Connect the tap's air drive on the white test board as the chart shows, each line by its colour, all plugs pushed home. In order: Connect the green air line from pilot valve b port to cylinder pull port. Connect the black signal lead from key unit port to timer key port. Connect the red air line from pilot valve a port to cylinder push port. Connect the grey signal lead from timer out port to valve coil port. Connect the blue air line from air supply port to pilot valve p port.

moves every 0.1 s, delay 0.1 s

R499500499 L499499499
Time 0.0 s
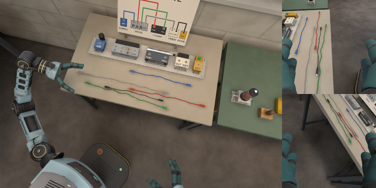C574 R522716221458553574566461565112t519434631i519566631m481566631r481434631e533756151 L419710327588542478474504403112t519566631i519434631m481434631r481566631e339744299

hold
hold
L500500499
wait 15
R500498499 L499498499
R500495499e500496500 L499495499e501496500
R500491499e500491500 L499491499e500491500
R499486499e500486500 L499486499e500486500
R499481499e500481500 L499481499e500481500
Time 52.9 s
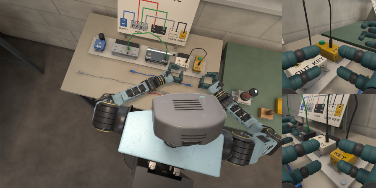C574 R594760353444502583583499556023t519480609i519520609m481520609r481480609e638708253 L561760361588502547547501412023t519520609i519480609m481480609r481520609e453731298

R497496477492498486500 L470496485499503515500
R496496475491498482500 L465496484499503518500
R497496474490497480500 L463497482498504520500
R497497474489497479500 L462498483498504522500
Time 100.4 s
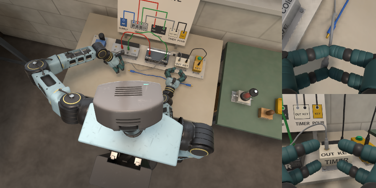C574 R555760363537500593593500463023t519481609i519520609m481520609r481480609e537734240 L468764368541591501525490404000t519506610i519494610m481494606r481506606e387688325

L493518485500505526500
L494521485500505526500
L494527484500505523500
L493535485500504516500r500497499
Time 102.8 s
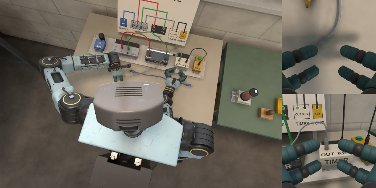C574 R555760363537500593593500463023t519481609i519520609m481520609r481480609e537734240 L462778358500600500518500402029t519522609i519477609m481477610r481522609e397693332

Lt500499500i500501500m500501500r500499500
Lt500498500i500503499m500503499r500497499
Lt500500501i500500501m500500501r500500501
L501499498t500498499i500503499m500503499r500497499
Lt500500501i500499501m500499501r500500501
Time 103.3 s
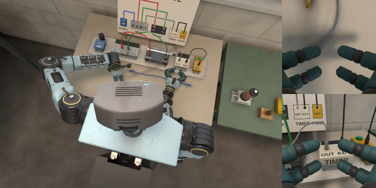C574 R555760363537500593593500463023t519481609i519520609m481520609r481480609e537734240 L462778358500600500518500402020t519518608i519482608m481482608r481518608e397693332

Li500499501m500499501
Lt500501501r500501501
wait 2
L500499501500503500500
L500500503500507500500
L500500504500512500500
L499500504500516500500
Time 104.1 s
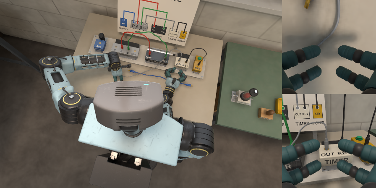C574 R555760363537500593593500463023t519481609i519520609m481520609r481480609e537734240 L462778359500600500516500401022t519519609i519481609m481481609r481519609e397693332

L499499504500519500500
L499499505500521500500
L499499505501523500500
L500500505501524500500
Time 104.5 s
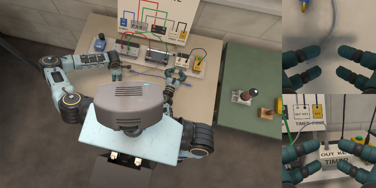C574 R555760363537500593593500463023t519481609i519520609m481520609r481480609e537734240 L461778360500600499496499400022t519519609i519481609m481481609r481519609e397693332

L500500505501524501500e503494505
L500500505500524501500
L499500505500524501500
L499499505500524500500
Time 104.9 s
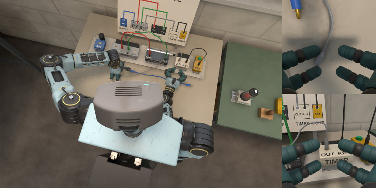C574 R555760363537500593593500463023t519481609i519520609m481520609r481480609e537734240 L461778362500600500470500405022t519519609i519481609m481481609r481519609e398692333

L499499504500522500500
L499499505500519500500
L499499505500515500500
L499500504500512500500
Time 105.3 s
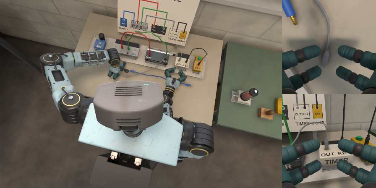C574 R555760363537500593593500463023t519481609i519520609m481520609r481480609e537734240 L461778364500600500447500415022t519519609i519481609m481481609r481519609e398691334

L500500502500508500500
hold
hold
hold
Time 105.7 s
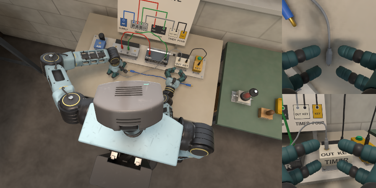C574 R555760363537500593593500463023t519481609i519520609m481520609r481480609e537734240 L460778365500600500438500422022t519519609i519481609m481481609r481519609e399691335

hold
L500505498
L500511498501501500500
L501517497
L501518498501502500500
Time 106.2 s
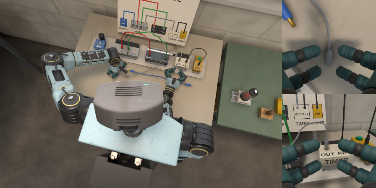C574 R555760363537500593593500463023t519481609i519520609m481520609r481480609e537734240 L460780365500600500437500422022t519519609i519481609m481481609r481519609e399691334

L501518498
L500516498
L500513498
L500510499
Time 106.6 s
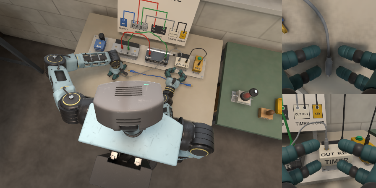C574 R555760363537500593593500463023t519481609i519520609m481520609r481480609e537734240 L460786365500600500436500423022t519519609i519481609m481481609r481519609e401694334

L500507499
hold
hold
Lt500495500i500505500m500505500r500495500
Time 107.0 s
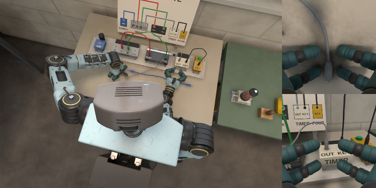C574 R555760362537500593593500463023t519481609i519520609m481520609r481480609e537734240 L460788365500600500436500423022t519519609i519481609m481481609r481519609e402695334

hold
hold
Lt500496501i500504501m500504501r500496501
L500501499t500496501i500504501m500504501r500496501
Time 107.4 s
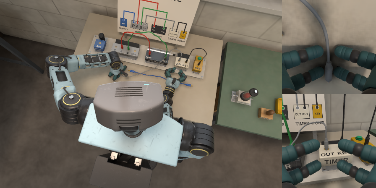C574 R555760363537500593593500463023t519481609i519520609m481520609r481480609e537734240 L461788365500600500436500423013t519514608i519485608m481485608r481514608e402695334

Lt500496501i500504501m500504501r500496501
Lt500496500i500505500m500499500r500501500
Lt500495500i500505500r500501500
Lt500495500i500505500
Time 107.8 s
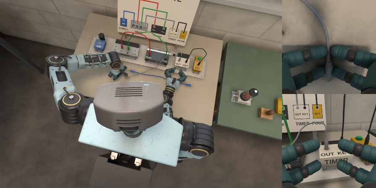C574 R555760363537500593593500463023t519481609i519520609m481520609r481480609e537734240 L461788365500600501436501423003t519510609i519490609m481488609r481512609e402695334

Lt500495501i500505501
Lt500500499i500501500m500501500r500499500
Lt500498498i500504497m500504498r500496498
Lt500497497i500505496m500505497r500495497
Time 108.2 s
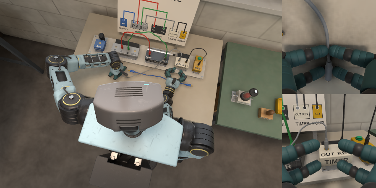C574 R555760363537500593593500463023t519481609i519520609m481520609r481480609e537734240 L461788365500600500436501423000t519507610i519491610m481486609r481513609e402695334

L500498499m500505498
L500493499
L500489499
L500486499r500496498
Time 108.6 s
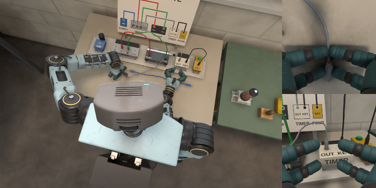C574 R555760363537500593593500463023t519481609i519520609m481520609r481480609e537734240 L461788365500600500436500423000t519507609i519492609m481488608r481511608e402695334

L500484499
L500483499
L500486499
hold
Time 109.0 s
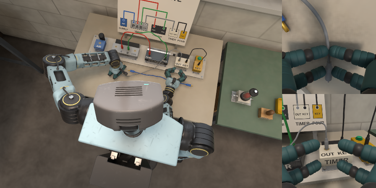C574 R555760363537500593593500463023t519481609i519520609m481520609r481480609e537734239 L460783365500600501436501423000t519507609i519492609m481488609r481511608e400693334

hold
hold
hold
L502492499500499498500i500506497m500505497
L504484500500497496500t500496497i500507496m500506496r500494497
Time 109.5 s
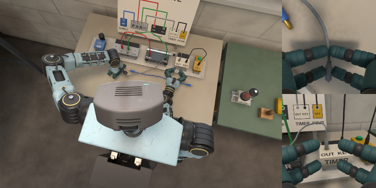C574 R555760363537500593593500463023t519481609i519520609m481520609r481480609e537734240 L460781365500600501436500423000t519507609i519492609m481488609r481511608e399692334

L507477502500494491500e489489497
L510475504501491487500
L514475506501489483500
L516476507501487481500
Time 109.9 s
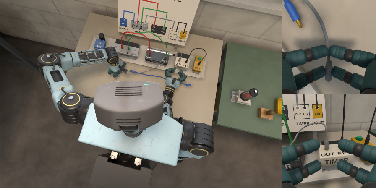C574 R555760363537500593593500463023t519481609i519520609m481520609r481480609e537734239 L462776366508600501440505420000t519507609i519492609m481488609r481511608e396689333

L518478508501486480500
L519481509501486479500
L519483510501485479500
L518485510501485479500
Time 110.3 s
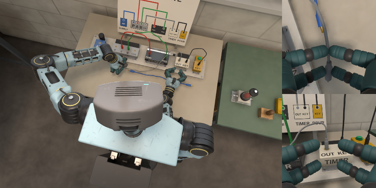C574 R555760363537500593593500463023t519481609i519520609m481520609r481480609e537734239 L468768368528596505455518412000t519507609i519492609m481488609r481511608e391688330

L518486510501485478500
L517487510501486478500
L517489510501486478500
L516490510502486479500
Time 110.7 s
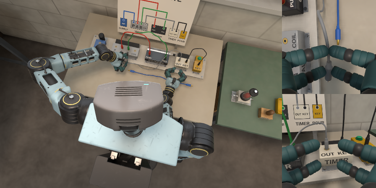C574 R555760363537500593593500463023t519481609i519520609m481520609r481480609e537734239 L474764372549587512476526407000t519507609i519492609m481488609r481511608e388688327

L515491511502485479500
L515492511502485479500
L514493510502485478500
L513493510502486478500
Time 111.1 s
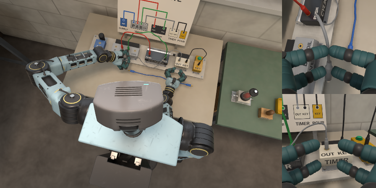C574 R555760363537500593593500463023t519481609i519520609m481520609r481480609e537734239 L480760376565573522498531405000t519507609i519492609m481488609r481511608e387690324

L512494510501486478500
L511495510501486479500
L511496510501485479500e503521489
L510496510502485479500e505536478
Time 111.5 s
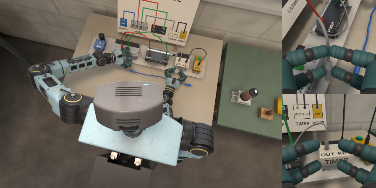C574 R555760363537500593593500463023t519481609i519520609m481520609r481480609e537734239 L484758380576556534520529407000t519507608i519493609m481488609r481511608e387693322

L508497511503483480500e507543471
L506498511503482482500e510542471
L505499512504479485500e511529484
L506500511505478488500
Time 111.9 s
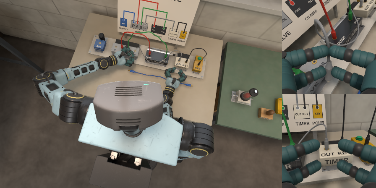C574 R555760363537500593593500463023t519481609i519520609m481520609r481480609e537734240 L487757385579537548542524412000t519507608i519493609m481488609r481511608e389704315

L507501511505477489500
L506502511505476490500
L506502511504476490500
L505501510505476491500
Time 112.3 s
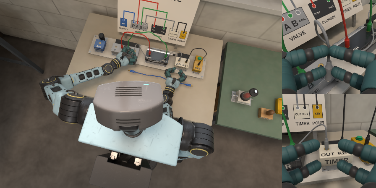C574 R555760363537500593593500463023t519481609i519520609m481520609r481480609e537734240 L489756389569524568565520427000t519507608i519493609m481488609r481511608e393711313

L505501510505476491500
L504501510505476490500
L504502510505476490500
L504503510505477490500
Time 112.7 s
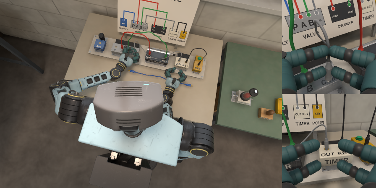C574 R555760363537500593593500463023t519481609i519520609m481520609r481480609e537734240 L489757394551514585584515447000t519507608i519493609m481488609r481511608e401719311

L503503511505477490500
L502503511504477490500
L502504511504478491500
L502504510504481492500
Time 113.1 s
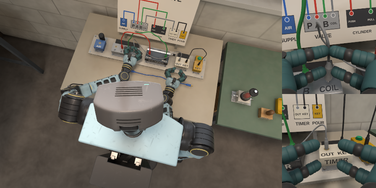C574 R555760363537500593593500463023t519481609i519520609m481520609r481480609e537734240 L489758398529505596595507471000t519507608i519493609m481488609r481511608e413727309

L503507512503486494500e534506506
L503508514
L503506511501496499500
hold
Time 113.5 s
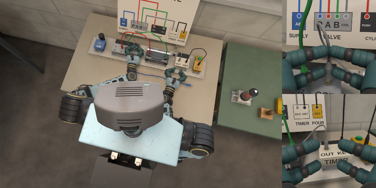C574 R555760363537500593593500463023t519481609i519520609m481520609r481480609e537734240 L489760402512500599599500488000t519507608i519493609m481488609r481511608e424729310

hold
L500500500
hold
hold
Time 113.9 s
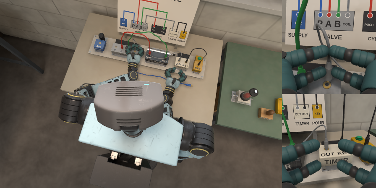C574 R555760363537500593593500463023t519481609i519520609m481520609r481480609e537734239 L490761404510500599599500490000t519507608i519493609m481488609r481511608e426729311

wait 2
L499501498
L498503497
L498503497
hold
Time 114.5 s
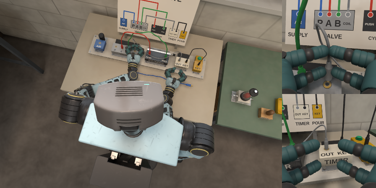C574 R555760363537500593593500463023t519481609i519520609m481520609r481480609e537734240 L490762404510500599599500490000t519507608i519493609m481488609r481511608e426729311

hold
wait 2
L500500499
L500501499
L500502500
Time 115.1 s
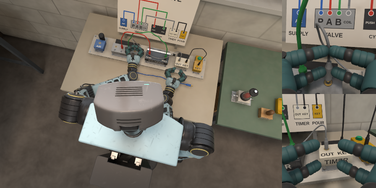C574 R555760363537500593593500463023t519481609i519520609m481520609r481480609e537734240 L489762404510500599599501490000t519507608i519493609m481488609r481511608e426729311

L500502500
L500502500
L500502500
L500502500
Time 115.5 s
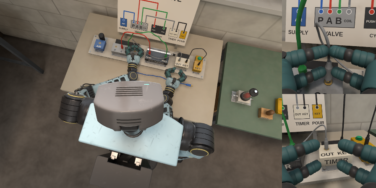C574 R555760363537500593593500463023t519481609i519520609m481520609r481480609e537734240 L489763404510500599599500490000t519507608i519493609m481489608r481510608e427729311

L500502500t500496498m500503498r500497498
L500502499m500503498r500497498
L500502499
Li500505497m500501500r500499500
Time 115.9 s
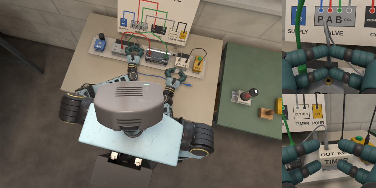C574 R555760363537500593593500463023t519481609i519520609m481520609r481480609e537734240 L489764404510500599599501490000t519506609i519492609m481492606r481507606e427729311

Lt500497499i500504498m500499501r500501501
Li500505497m500500501r500500501
Lt500496498r500499500
Lt500497498r500499500
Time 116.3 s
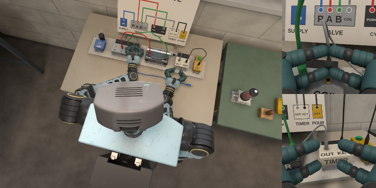C574 R555760363537500593593500463023t519481609i519520609m481520609r481480609e537734240 L489764404510500599599501490000t519506609i519492610m481492607r481507607e427729311

L499496498
L497489495500501500500
L495484492499504502500
L493484490498508504500i500506496r500499499
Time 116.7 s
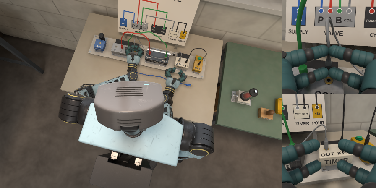C574 R555760363537500593593500463023t519481609i519520609m481520609r481480609e537734240 L489763404511501599599501489000t519506609i519492610m481492607r481507607e426730311

L492487488496513507500t500496498m500502499
L492490487495518508500m500501500
L491492486495520510500i500506497
L491493486495522510500
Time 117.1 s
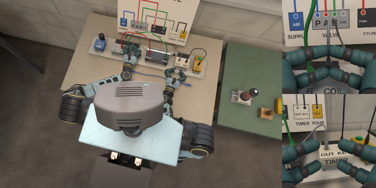C574 R555760363537500593593500463023t519481609i519520609m481520609r481480609e537734239 L487759400525507597597507475000t519506609i519492610m481493607r481507607e415727309

L491495485495522511500
L491495486494522511500m500501499
L490496486494522511500t500495497i500507495m500502499r500498499e463468508
L490497486494522511500i500508494m500503498e467467509
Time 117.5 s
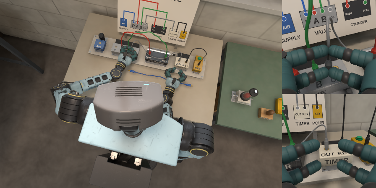C574 R555760363537500593593500463023t519481609i519520609m481520609r481480609e537734240 L484758395545517588587516452000t519506610i519492610m481493607r481507607e401720310

L490498486494522510500t500495496r500497498e471467509
L491499487494522510500
L491499487494522511500
L491500487493522511500
